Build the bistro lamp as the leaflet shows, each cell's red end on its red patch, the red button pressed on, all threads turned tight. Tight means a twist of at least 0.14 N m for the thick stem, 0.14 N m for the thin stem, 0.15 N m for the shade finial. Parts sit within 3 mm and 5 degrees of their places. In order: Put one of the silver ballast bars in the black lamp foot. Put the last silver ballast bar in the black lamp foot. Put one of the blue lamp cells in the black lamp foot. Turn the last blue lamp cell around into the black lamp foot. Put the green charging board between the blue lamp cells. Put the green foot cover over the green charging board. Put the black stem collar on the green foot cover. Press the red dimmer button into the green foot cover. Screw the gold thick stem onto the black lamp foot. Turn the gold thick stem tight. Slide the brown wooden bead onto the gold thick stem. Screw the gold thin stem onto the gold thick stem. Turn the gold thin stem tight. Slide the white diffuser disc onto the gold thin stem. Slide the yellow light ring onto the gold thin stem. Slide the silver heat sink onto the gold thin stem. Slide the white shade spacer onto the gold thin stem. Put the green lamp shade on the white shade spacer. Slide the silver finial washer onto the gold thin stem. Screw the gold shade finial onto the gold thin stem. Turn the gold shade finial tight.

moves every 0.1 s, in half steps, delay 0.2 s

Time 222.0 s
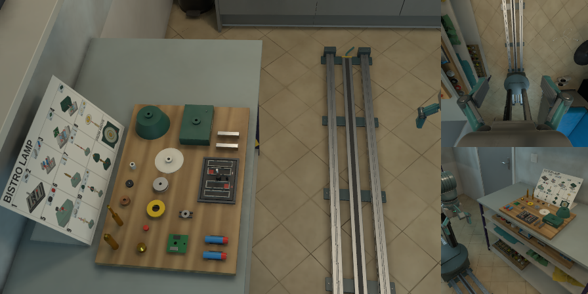C558 R617730400500600500599500488096e615681376

hold
R500496500
R500484500e500484500
R500466500e500466500
R500446500e503446501
R500436500e500436500
R500432500e500432500
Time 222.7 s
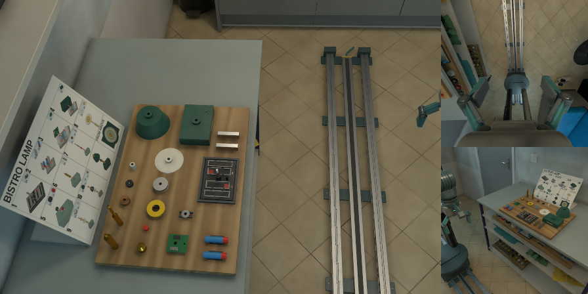C558 R617728400500600500599500488096e615679376

R500434500e500434500
R500436500e500436500
R500438500e500438500
R500440500e500440500
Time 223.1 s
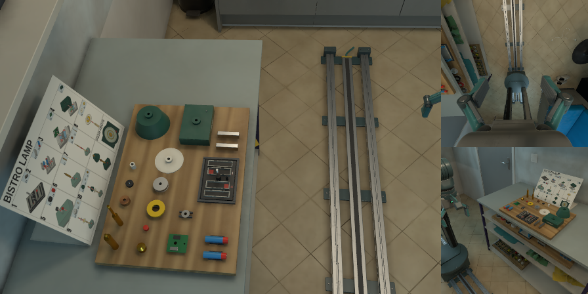C558 R617717400500600500599500488096e615669376

R500446500e500446500
R500460500e500458500
hold
hold
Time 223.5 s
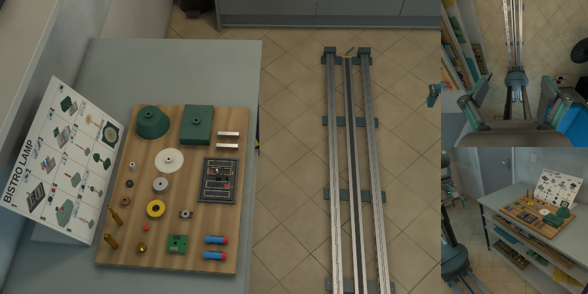C558 R617708400500600500599500488096e615659376

hold
hold
hold
B507500500
